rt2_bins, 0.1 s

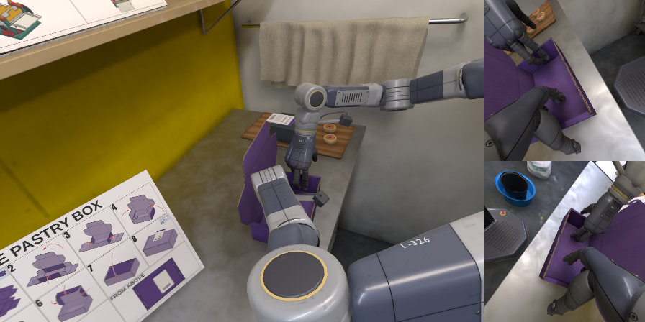R 476 -116 95, -3 -36 -93, 6 93 -36, 91, tips 15 -6 124, 23 99 126, 6 100 125, -10 40 66, -21 39 60. L 473 85 38, -8 27 -96, -22 93 28, 88, tips 15 5 124, 24 -98 125, 6 -99 126, -10 -41 67, -21 -39 60. Base. Camera 295 493 640, 45 -65 -61, -87 -49 -12

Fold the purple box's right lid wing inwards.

0 129 118 135 131 127 115 67 128 129 128 128 128 128 128 126 128 128 128 128 128 128 128 128 127 128 129 128 128 21 128 128 128 128 128 128 128 128 128 128 128 128 128 128 128 128 128 128
